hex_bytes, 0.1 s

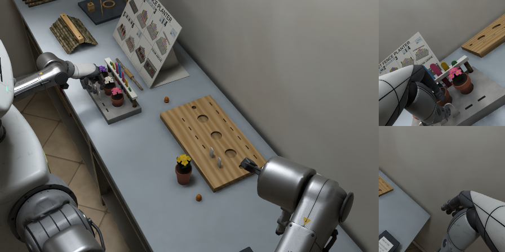R 244 812 521, 0 100 0, 79 0 61, 104, tips 9 -10 133, 25 112 135, 7 113 135, -11 113 131. L -334 1244 1351, 21 97 13, -83 25 -49, 5, tips 16 -35 134, 17 -65 135, 7 -48 71, -11 -45 64. Base. Camera 1327, 2 73 68, 100 -2 0

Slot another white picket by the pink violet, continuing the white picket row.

8008008008008008000008008008008008008008008008008008008008297CE75F800800800F10800800800800800800801821824800808823800800800
